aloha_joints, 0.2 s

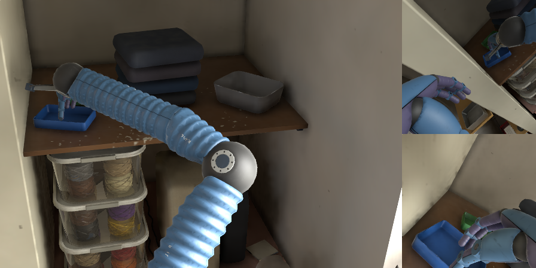R joints -27 140 54 97 91 -55 71, 758 -224 67, 37 19 -91, 92 -21 33, 30, tips 15 19 144, 23 64 142, 6 64 142, -10 65 137. L joints 157 18 -92 80 -63 102 -116, 437 -49 267, 0 0 -100, -100 0 0, 116, tips 15 27 139, 23 -111 142, 6 -111 142, -10 -112 137. Torso joints 442. Camera -666 -278 718, 86 -22 -47, -24 -97 2
[2.738, 0.317, -1.608, 1.397, -1.105, 1.772, -2.023, 1.00, 0.015, 0.027, 0.139, 0.023, -0.111, 0.142, 0.006, -0.111, 0.142, -0.010, -0.112, 0.137, -0.470, 2.438, 0.937, 1.685, 1.588, -0.963, 1.232, 0.26, 0.015, 0.019, 0.144, 0.023, 0.064, 0.142, 0.006, 0.064, 0.142, -0.010, 0.065, 0.137, 0.442]

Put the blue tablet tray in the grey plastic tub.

[2.738, 0.316, -1.608, 1.396, -1.105, 1.772, -2.023, 1.00, 0.015, 0.027, 0.139, 0.023, -0.111, 0.142, 0.006, -0.111, 0.142, -0.010, -0.112, 0.137, -0.469, 2.427, 0.917, 1.722, 1.556, -0.951, 1.276, 0.18, 0.015, 0.023, 0.144, 0.023, 0.059, 0.142, 0.006, 0.060, 0.142, -0.010, 0.060, 0.137, 0.442]
